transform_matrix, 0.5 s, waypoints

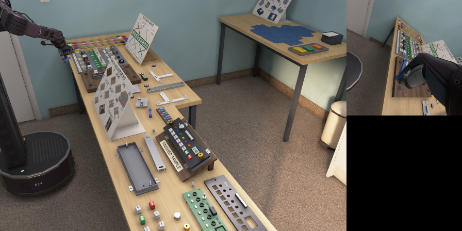R 340 -199 990, 0 0 -100, 42 91 0, 1, tips 13 29 104, 14 48 106, 5 37 55, -8 34 50, -17 32 46. Base. Camera 265 -1991 1707, 33 77 -55, 92 -39 0
matrix: -0.909 0.416 -0.004 0.340 0.416 0.909 0.001 -0.199 0.004 -0.001 -1.000 0.990; gripper: 0.001; thumb: 0.013 0.029 0.104; index: 0.014 0.048 0.106; middle: 0.005 0.037 0.055; ring: -0.008 0.034 0.050; little: -0.017 0.032 0.046
base: 0.000 0.000 0.000

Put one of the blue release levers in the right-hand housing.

matrix: -0.910 0.414 -0.004 0.339 0.414 0.910 0.002 -0.198 0.005 0.000 -1.000 0.990; gripper: 0.000; thumb: 0.015 0.045 0.098; index: 0.016 0.031 0.098; middle: 0.005 0.037 0.054; ring: -0.008 0.034 0.049; little: -0.017 0.033 0.046
base: 0.022 -0.038 0.084
